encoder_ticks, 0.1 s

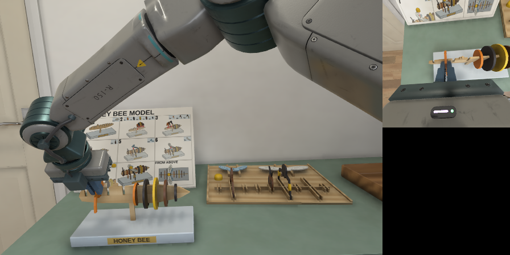R joints -33 52 35 78 104 -57 97, 562 492 122, 61 0 -79, 0 -100 0, 4. Torso joints 486. Base. Camera 45 264 355, 98 0 -18, -1 -100 -4
1674,2641,2449,2930,3233,1399,3152,4,486,0,0,2048

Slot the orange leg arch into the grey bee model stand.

1673,2644,2445,2935,3229,1404,3160,0,486,0,0,2048
